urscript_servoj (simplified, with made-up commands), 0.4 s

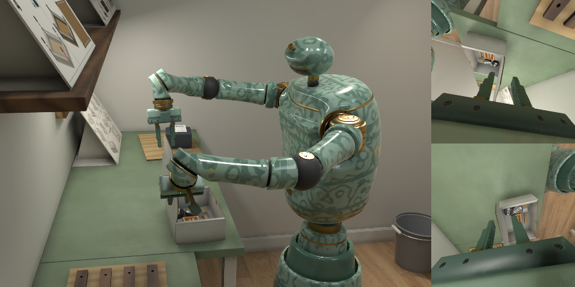R joints 106 18 -78 67 138 -120 1, 590 -78 232, -4 18 -98, -100 -2 3, 35. L joints 97 47 -79 60 158 -106 -44, 604 285 195, -2 -67 -74, 100 -1 -2, 36. Torso joints 260. Base. Camera 780 1425 766, -22 -92 -33, -97 23 2
right: servoj([1.8424, 0.3126, -1.3649, 1.1731, 2.4115, -2.0906, 0.0167])
right: rq_move(174)
left: servoj([1.6868, 0.8289, -1.3707, 1.0397, 2.7587, -1.8523, -0.7635])
left: rq_move(172)
set_torso([0.260])
set_base([0.000, 0.000, 0.0000])

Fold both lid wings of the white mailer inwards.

right: servoj([1.8416, 0.2683, -1.3552, 1.0722, 2.3841, -2.0982, -0.0355])
left: servoj([1.6611, 0.8267, -1.3400, 1.0590, 2.7260, -1.8325, -0.7584])
set_base([0.000, 0.000, -0.0006])
